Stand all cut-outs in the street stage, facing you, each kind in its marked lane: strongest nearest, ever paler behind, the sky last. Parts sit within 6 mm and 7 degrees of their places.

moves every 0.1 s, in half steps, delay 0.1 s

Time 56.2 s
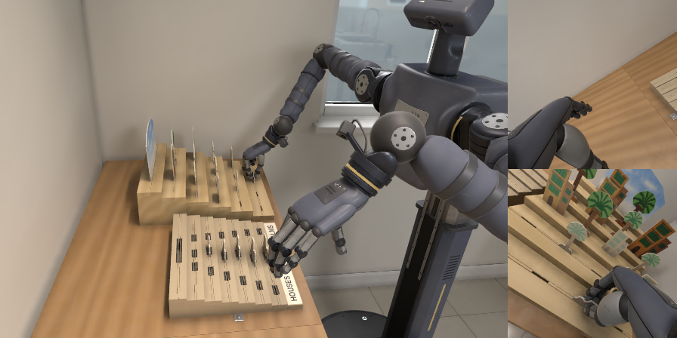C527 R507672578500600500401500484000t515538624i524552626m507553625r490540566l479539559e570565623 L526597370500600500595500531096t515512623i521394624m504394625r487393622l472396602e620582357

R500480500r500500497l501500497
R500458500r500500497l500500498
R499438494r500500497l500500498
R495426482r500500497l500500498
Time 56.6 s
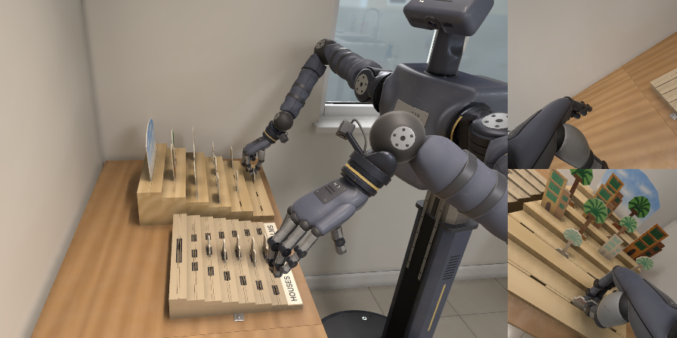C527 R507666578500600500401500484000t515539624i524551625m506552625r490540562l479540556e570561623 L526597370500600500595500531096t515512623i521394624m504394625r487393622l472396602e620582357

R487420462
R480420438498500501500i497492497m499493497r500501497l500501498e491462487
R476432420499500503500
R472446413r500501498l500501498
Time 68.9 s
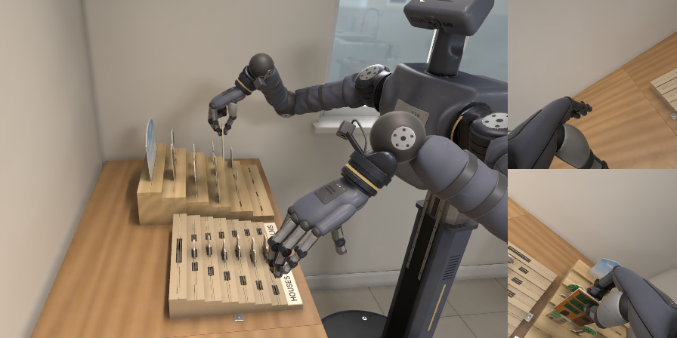C527 R482607520497600500401496484000t515539624i523552625m506552625r490542556l478541551e533604587 L526597370500600500595500531096t515512623i521394624m504394625r487393622l472396602e620582357

R546522401500498500500e464488442
R547524402e464480442
R547524402500500500500e465478435
R547526402499500503500e466468432
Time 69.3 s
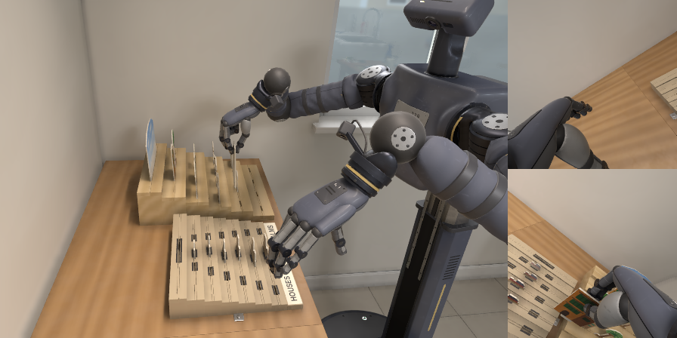C527 R491612501496600500401496484000t515539624i523552625m506552625r490542556l478541551e526603574 L526597370500600500595500531096t515512623i521394624m504394625r487393622l472396602e620583357

R545528403e468466429
R545528403e473470420
R545530403e480478412
R545532403e485478409
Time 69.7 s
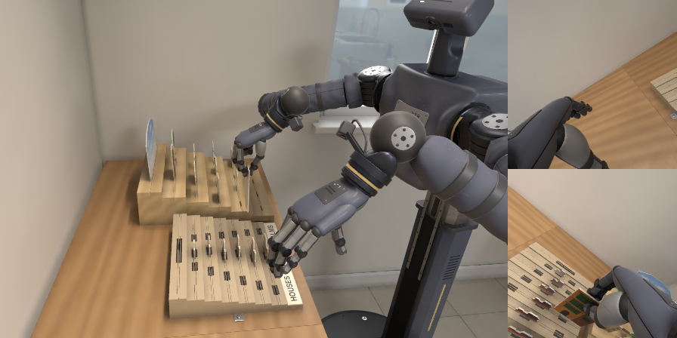C527 R503618477494600500401494484000t515539624i523552625m506552625r490542556l478541551e519596558 L526597370500600500595500531096t515512623i521394624m504394625r487393622l472396602e620583357

R546536405498500501500e495490406
R545536408e507504402
R545540408e509492406
R543544409t500515495i499492497r500501499e509472408
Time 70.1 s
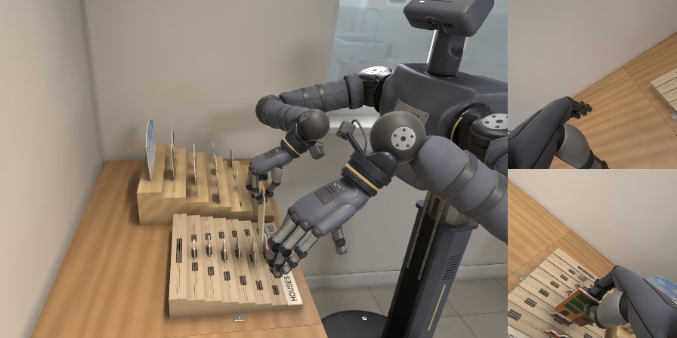C527 R513626456494600500401494484000t515539624i523552625m506552625r490542556l478541551e518594537 L526597370500600500595500531096t515512623i521394624m504394625r487393622l472396602e620583357

R539548418e518488415
R533548427499500503500e526512427
R526548449e525524447
R516546470e517522471
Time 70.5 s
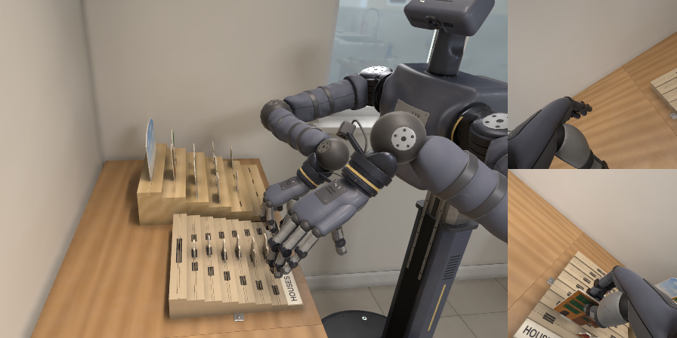C527 R520635440494600500401494484000t514539624i524551625m506552625r490543556l478541551e522593518 L526597370500600500595500531096t515512623i521394624m504394625r487393622l472396602e620582357

R507540487
R501532497499500498500
R500518500
hold
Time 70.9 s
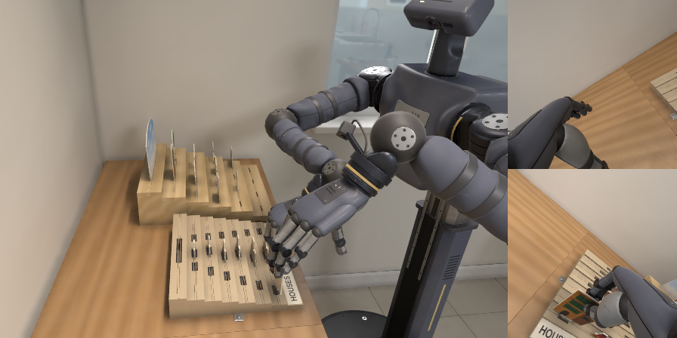C527 R523645433493600499401493484000t514539624i524551625m506552625r490543556l478541551e524597514 L526597370500600500595500531096t515512623i521394624m504394625r487393622l472396602e620583357

R501500502
hold
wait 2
R500502500
R500504500499500503500
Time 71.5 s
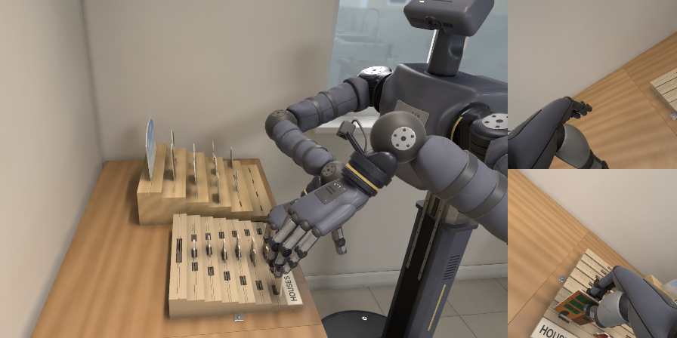C527 R523646433494600499401493484000t514539624i524551625m506552625r490543556l478541551e524597514 L526597370500600500595500531096t515512623i521394624m504394625r487393622l472396602e620583357

R498508501
R498510501500502500500
R498510501
R502508499
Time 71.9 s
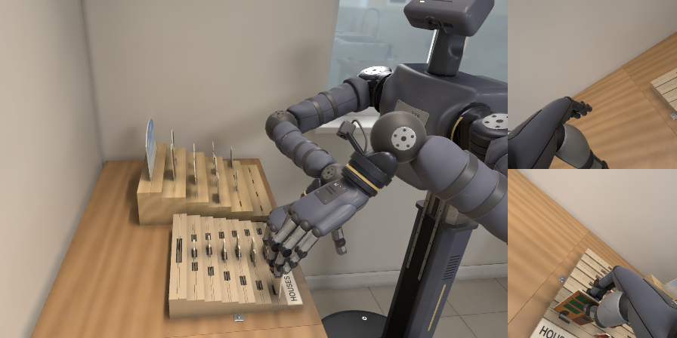C527 R523648434493600499401493485000t514539624i524551625m506552625r490543556l478541551e525598514 L526597370500600500595500531096t515512623i521394624m504394625r487393622l472396602e620583357

R502508499
R501510502
R501510502
R500508500t501516494m500494497
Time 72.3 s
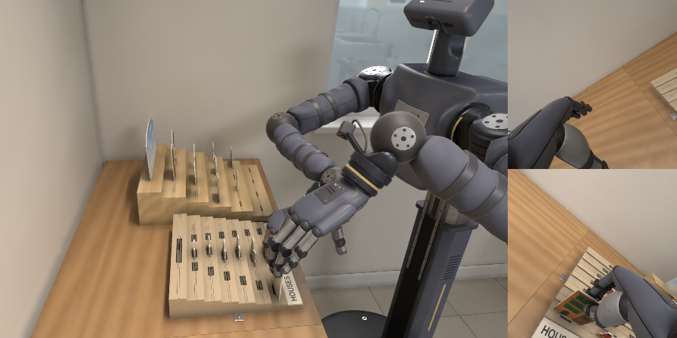C527 R523650433493600499401493485000t514539624i524551625m506552625r490543556l478541551e525600514 L526597370500600500595500531096t515512623i521394624m504394625r487393622l472396602e620583357

R500506500
hold
hold
Rt500508497i499496498m499496498
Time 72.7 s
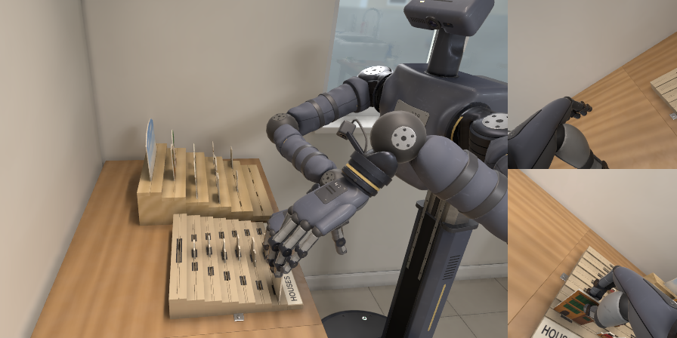C527 R523651433493600499401493485000t515539624i524551625m507552625r490543556l478541551e525600514 L527597370500600500595500531096t515512623i521394624m504394625r487393622l472396602e620583357

R498506501t500499500i500499500m499500500
R498504501t500498500i500502500m500501500
R501498502t500498500i500503500m501503500
R501478502t500497500i500504500m501504500
R498458501t500493500i500509500m500509500r500499502l500499501
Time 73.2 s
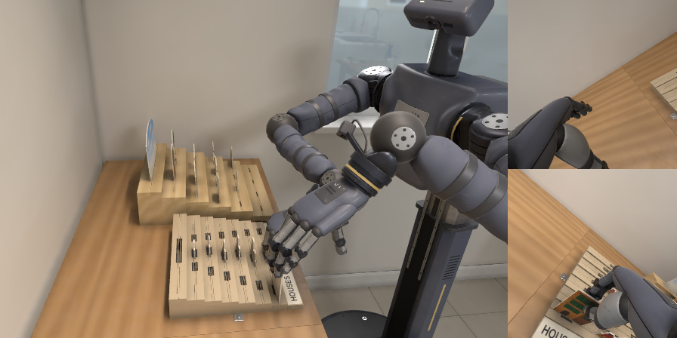C527 R523651433493600499401493485002t514536624i524553625m507554625r490543556l478541551e525600514 L526597370500600500595500531096t515512623i521394624m504394625r487393622l472396602e620583357

R496448504i500509500m500509500r500498506l501498505e488470504
R491446513i500507500r500498506l500499504e484466513
R473446536t501499500r500498504l500499503
R456448558r500500504l500499504
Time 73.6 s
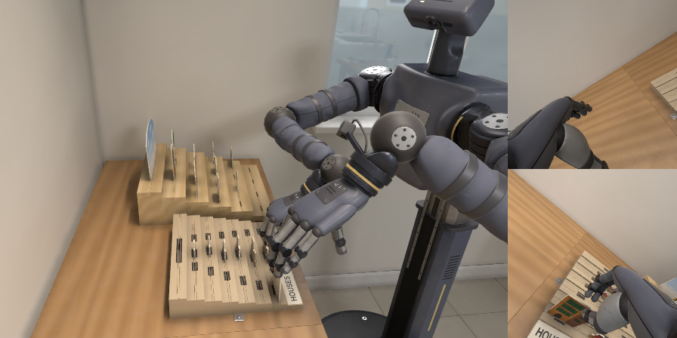C527 R522641435493600499401493485018t514530624i524563625m507563625r490541561l478540554e523595516 L526597370500600500595500531096t515512623i521394624m504394625r487393622l472396602e620582357

R441454574501500497500m499501500
R437462583r500500502l501500503e474474591
R435468584r500500502e480474598
R435470584499498498500e488480600
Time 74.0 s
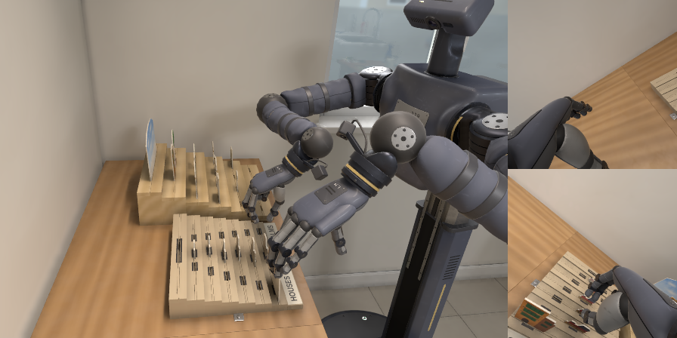C527 R510631450494600499401494485020t515530624i524564625m506564625r490540565l478539558e517589532 L526597370500600500595500531096t515512623i521394624m504394625r487393622l472396602e620582357

R435474584l500500501e495482597
R433476585501500497500e500478594
R431478586
R431478586
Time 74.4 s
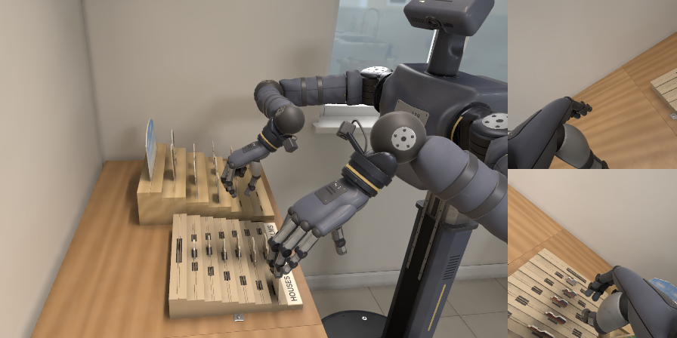C527 R496625468495600499401495484020t515530624i524564625m506565625r490540566l478539560e516585553 L526597370500600500595500531096t515512623i521394624m504394625r487393622l472396602e620583357

R434480587502500499500
R434480587
R431482586499500498500e524482573
R431484586499500498500
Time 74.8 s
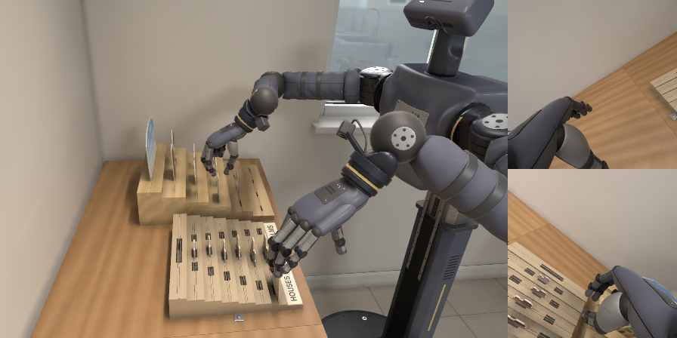C527 R483621485496600500401496484020t515530624i524564625m506565625r490540566l478539560e519582571 L526597370500600500595500531096t515512623i521394624m504394625r487393622l472396602e620583357

R432484588
R434486587502500499500
R434488587501500497500
R431488586
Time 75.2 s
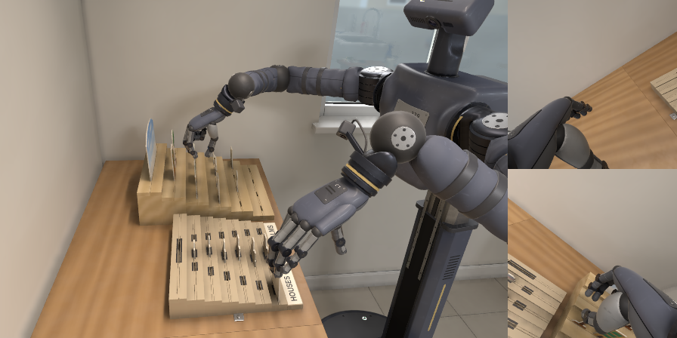C527 R466617506498600500401498484020t515530624i524564625m506565625r490540566l478539560e524579584 L526597370500600500595500531096t515512623i521394624m504394625r487393622l472396602e620582357

R431490586e517490529
R433494585500500500500e514490522
R435498584502500499500e510494515
R438504581
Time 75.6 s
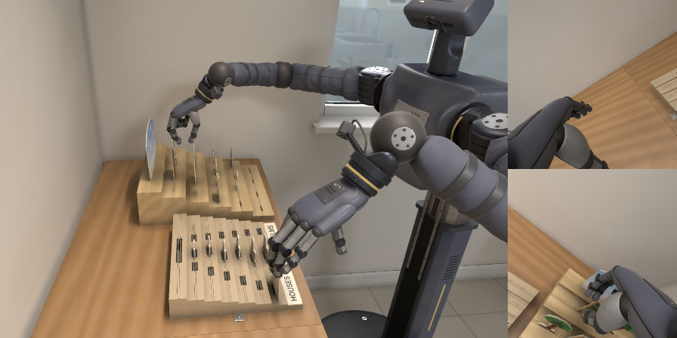C527 R451615525499600500401499484020t515530624i524564625m506565625r490540566l478539560e528578590 L526597370500600500595500531096t515512623i521394624m504394625r487393622l472396602e620582357

R448512566500500500500
R464522548
R481530525
R494532510
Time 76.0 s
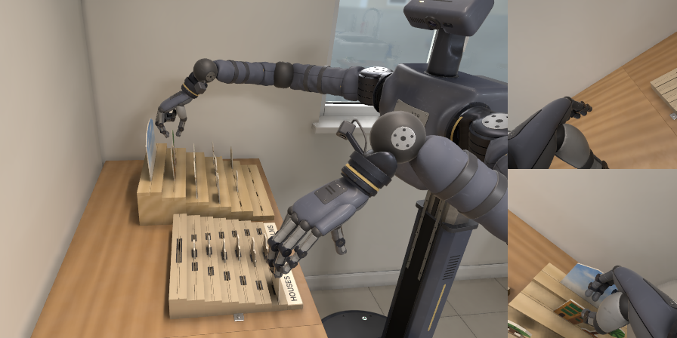C527 R441617539500600500401500484020t515530624i524564625m506565625r490540566l478539560e529578591 L526597370500600500595500531096t515512623i521394624m504394625r487393622l472396602e620583357

R498522501
hold
R502500499
hold
